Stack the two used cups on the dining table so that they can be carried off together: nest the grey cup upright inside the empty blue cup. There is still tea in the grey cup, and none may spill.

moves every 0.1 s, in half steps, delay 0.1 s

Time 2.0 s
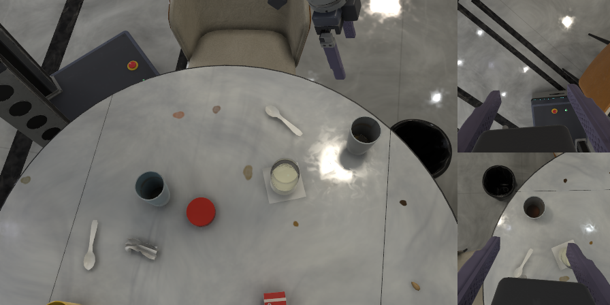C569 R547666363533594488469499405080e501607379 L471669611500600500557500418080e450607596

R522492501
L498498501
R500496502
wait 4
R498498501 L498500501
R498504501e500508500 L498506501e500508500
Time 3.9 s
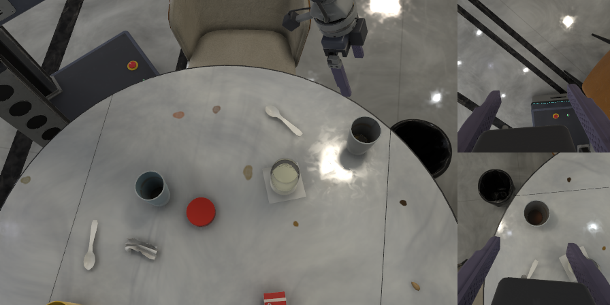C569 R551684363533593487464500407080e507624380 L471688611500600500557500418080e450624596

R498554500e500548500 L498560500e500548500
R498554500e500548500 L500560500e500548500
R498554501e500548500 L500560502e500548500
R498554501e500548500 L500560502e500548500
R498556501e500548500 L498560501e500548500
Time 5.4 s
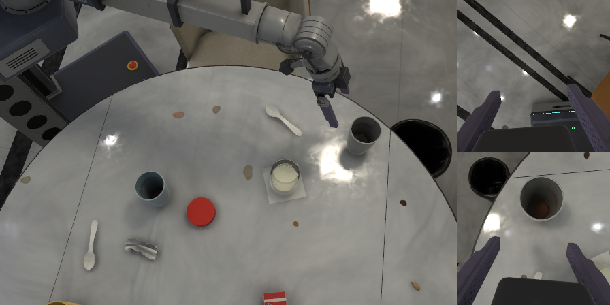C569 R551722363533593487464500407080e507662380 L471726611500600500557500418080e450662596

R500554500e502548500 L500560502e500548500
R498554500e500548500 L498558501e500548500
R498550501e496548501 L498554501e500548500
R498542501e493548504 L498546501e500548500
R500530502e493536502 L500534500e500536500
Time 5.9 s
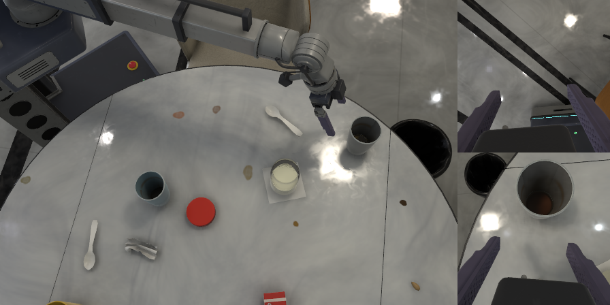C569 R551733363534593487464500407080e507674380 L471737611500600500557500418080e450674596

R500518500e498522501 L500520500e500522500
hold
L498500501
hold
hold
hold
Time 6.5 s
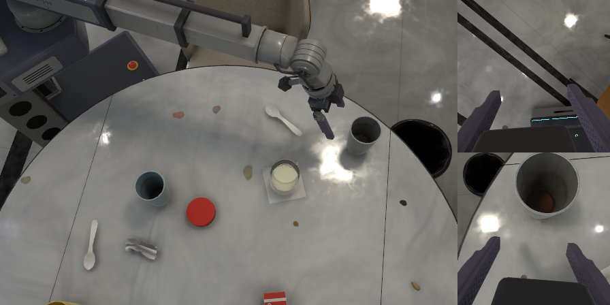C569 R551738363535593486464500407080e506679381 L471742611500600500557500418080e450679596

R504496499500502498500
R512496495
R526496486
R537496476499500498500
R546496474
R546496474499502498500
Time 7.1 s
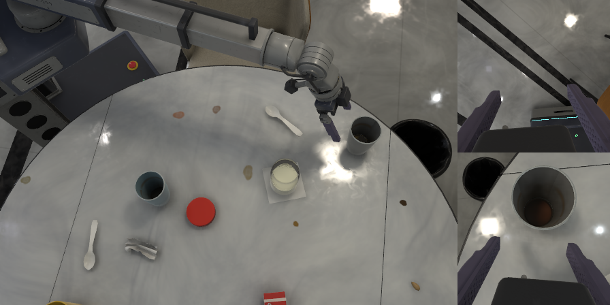C569 R556737360536592486463500407080e510679378 L471742611500600500557500418080e450679596

R547494477499502498500
R545494478
R535494484499500498500
R523496489
R509496496
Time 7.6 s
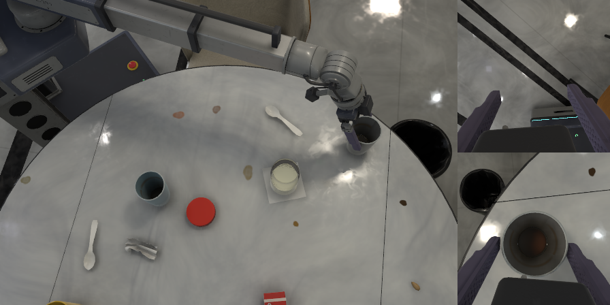C569 R567737355537592485462500407080e521679373 L471742611500600500557500418080e450679596

R502496499
R498496500500500498494
hold
hold
hold
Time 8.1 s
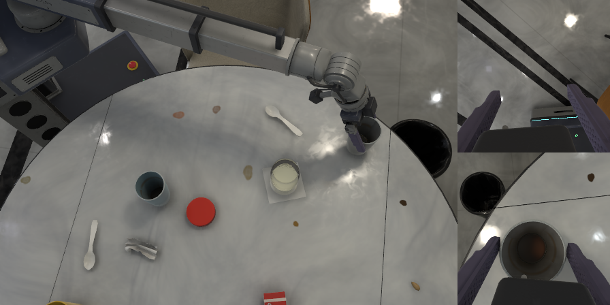C569 R569737354538592485462500407080e522679372 L471742611500600500557500418080e450679596

R498498501500500500494
hold
R498498501500500500494
hold
R500498502500500500494
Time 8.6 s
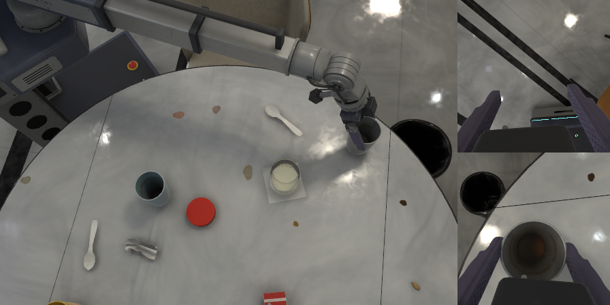C569 R569737354537592485463500407072e522679372 L471742611500600500557500418080e450679596

hold
hold
R498494500 L500496500
R498484500e498488500 L500486500e500488500
R498468500e498472500 L498470500e500472500
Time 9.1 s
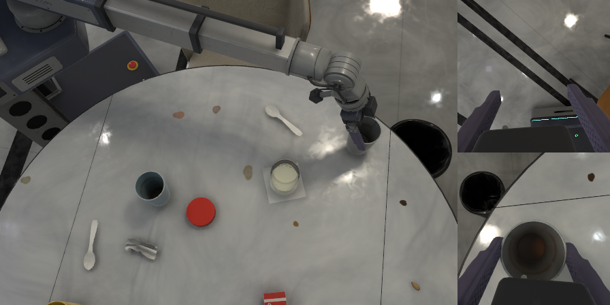C569 R569737354537592485463500407072e522679373 L471742611500600500557500418080e450679596

R498452501e498460501 L498454501e500460500
R498440501e495452505 L498442501e500452500
R500434502e491452504 L498436501e500452500
R500436502e493452504 L498438501e500452500
R498436500e495452503 L498436501e500452500
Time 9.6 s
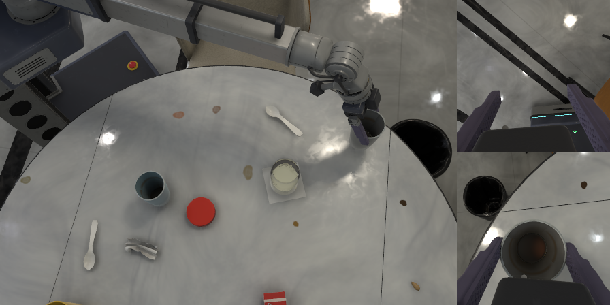C569 R569727354538591485462500407072e521669373 L471732611500600500557500418080e450669596

R498438500e498452501 L498436501e500452500
R498438500e498452501 L498436500e500452500
R498438501e498452501 L498438500e500452500
R498438501e498452501 L500436500e500452500
R498440501e500452502 L500440502e500452500
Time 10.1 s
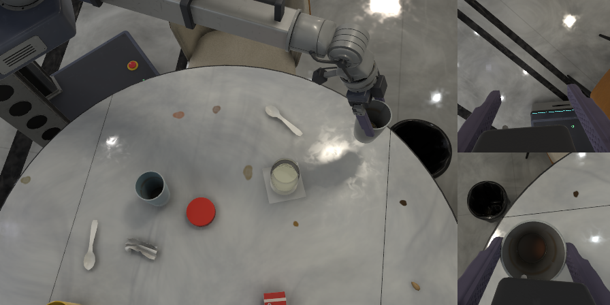C569 R569715354539591485463500407072e521657373 L471721611500600500557500418080e450657596

R500448500e506452500 L498448501e500452500
R498464500e507464498 L498462501e500464500
R498482501
hold
hold
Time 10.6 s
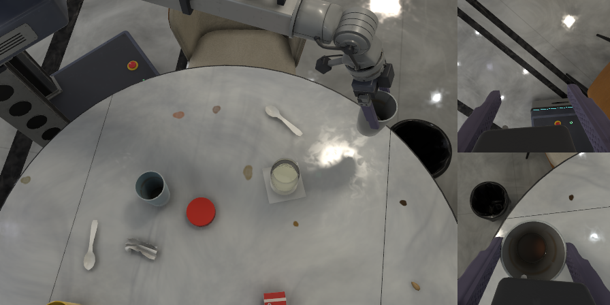C569 R569705354537592485463500407072e522647372 L471710611500600500557500418080e450647596

hold
hold
R490496498
R481496495
R461496492
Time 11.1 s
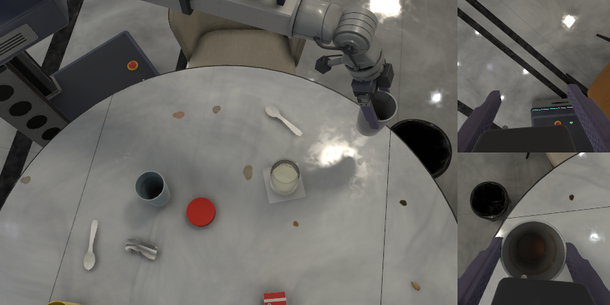C569 R569705354537592485463500407072e522647372 L471710611500600500557500418080e450647596

R443494488
R422494483
R406496479
R397496476
R395496476
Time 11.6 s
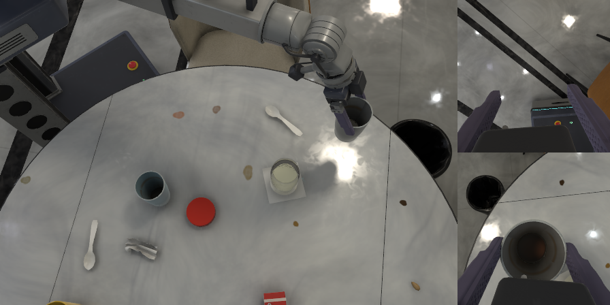C569 R553705350538591485463500407072e507647370 L471710611500600500557500418080e450647596

R395496476
R395496476
R397496476
R397496476
R397496476
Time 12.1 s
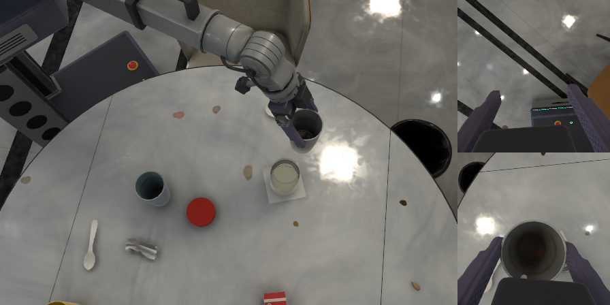C569 R530705344538591485463501407072e482647366 L471710611500600500557500418080e450647596

R397496476
R397496476
R397498476
R397498476
R397496476
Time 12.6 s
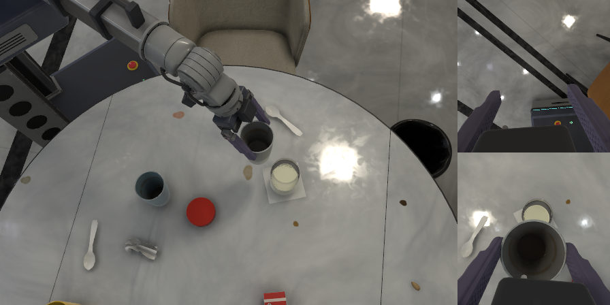C569 R502705338538591485463501407072e458647362 L471710611500600500557500418080e450647596

R395496476
R397498476
R397498476
R397498476
R397496476
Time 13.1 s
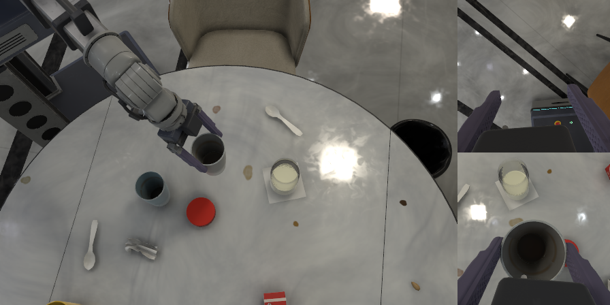C569 R476705331538591485463501407072e435647359 L471710611500600500557500418080e450647596

R395498476
R397498476
R401498477
R413498478
R430498485
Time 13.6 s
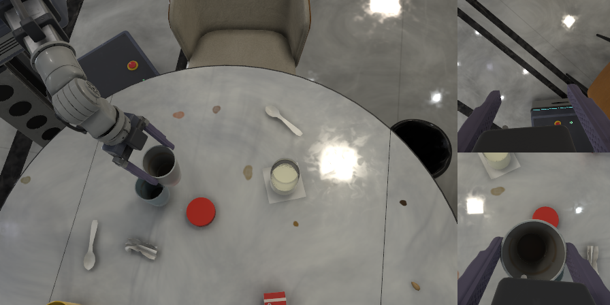C569 R451705325538591485463501407072e414647356 L471710611500600500557500418080e450647596

R453498490
R470498495
hold
hold
hold
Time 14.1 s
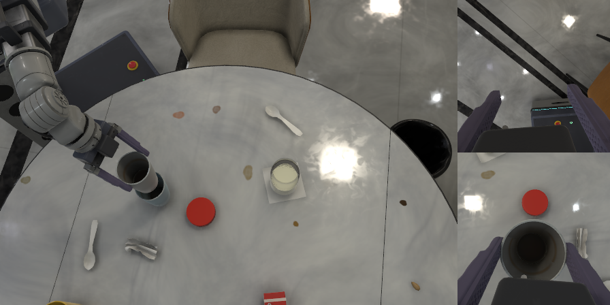C569 R439705323538591485463500407072e405647355 L471710611500600500557500418080e450647596

hold
hold
R498496501
hold
hold
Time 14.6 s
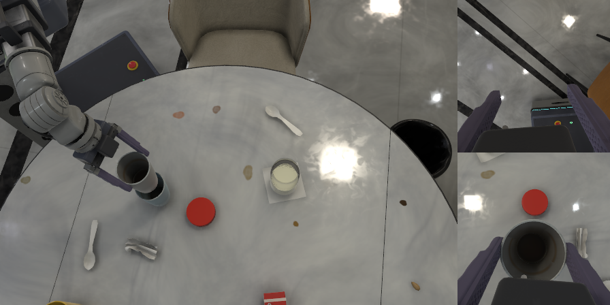C569 R439705323537592485463500407072e405647355 L471710611500600500557500418080e450647596

hold
R500502502 L500502500
R500512502e501516502 L500514500e500516500
R500530502e502532500 L500532500e500532500
R500546500e502544499 L500548502e500544500
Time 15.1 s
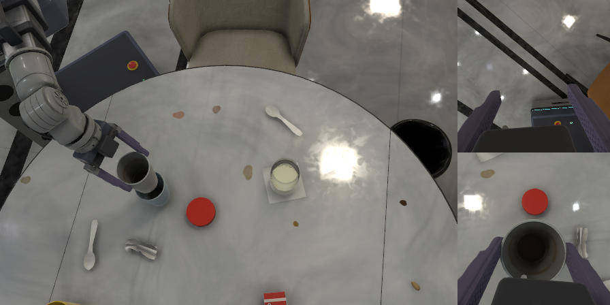C569 R439706323537592485462500407072e405648355 L471711611500600500557500418080e450648596

R500558500e507548498 L500560502e500548500
R500558502e507548498 L500560502e500548500
R500556502e504548501 L500560502e500548500
R500554502e502548500 L500560502e500548500
R500552502e500548502 L498556501e500548500
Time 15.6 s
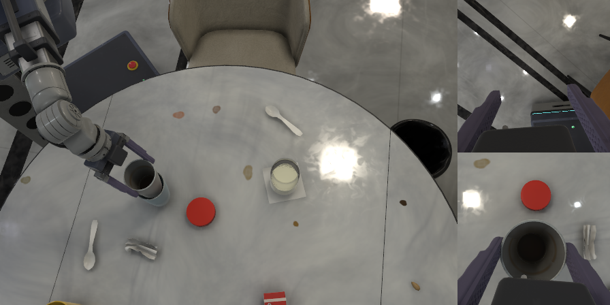C569 R439718323536592486462500407072e406660354 L471723611500600500557500418080e450660596

R500542502e493548504 L498548500e498548500
R500524500e495530503 L500530500e500530500
hold
hold
hold
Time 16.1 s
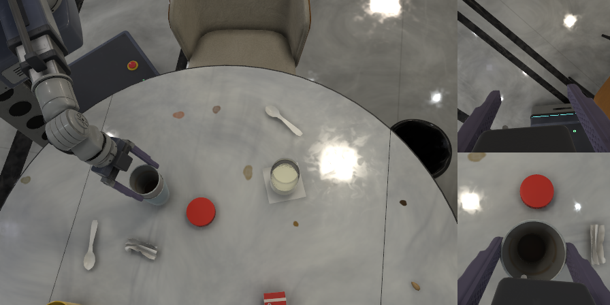C569 R439727323538591485463500407072e405669355 L471732611500600500557500418080e450669596

R498498501
hold
R500498502500500500510
hold
hold
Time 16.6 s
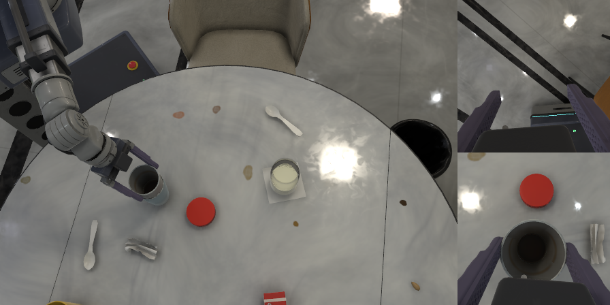C569 R439727323537592485463500407072e405669355 L471732611500600500557500418080e450669596

hold
hold
hold
hold
hold
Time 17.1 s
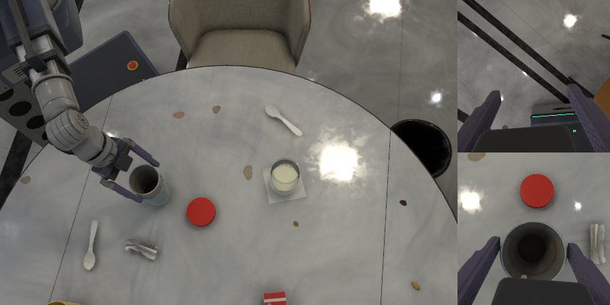C569 R439727323537592485463500407080e405669355 L471732611500600500557500418080e450669596

R498496500 L500498502
R498486500e500490502 L500488502e500490500
R500472502e500474502 L500474502e500474500
R500454502e497462503 L498456500e500462500
R500442502e495454505 L498442500e498454500
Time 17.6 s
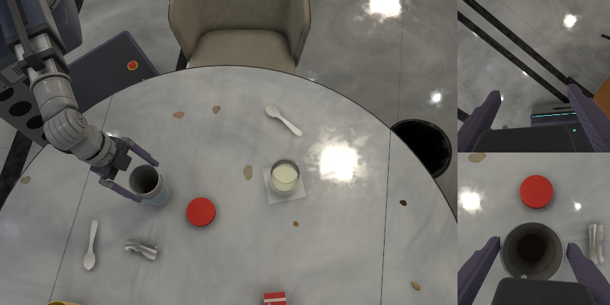C569 R439724323538592485463500407080e405667355 L471730611500600500557500418080e450667596

R500434500e493450504 L500436500e500450500
R500438500e495452505 L500438502e500452500
R500440500e498452501 L500440502e500452500
R500440502e497452503 L500436502e500452500
R500440502e500452502 L500438500e500452500
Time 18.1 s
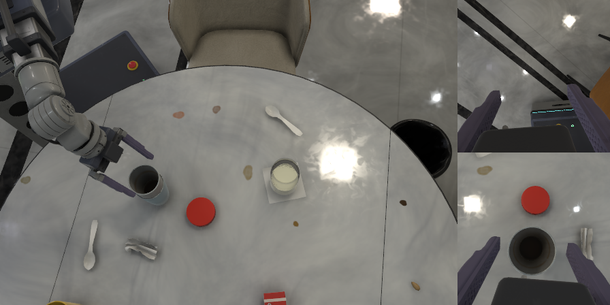C569 R439713323539591485463500407080e404655355 L471719611500600500557500418080e450655596

R500446502e502452500 L500444500e500452500
R500458500e507458498 L500456500e500458500
L500476502
hold
hold
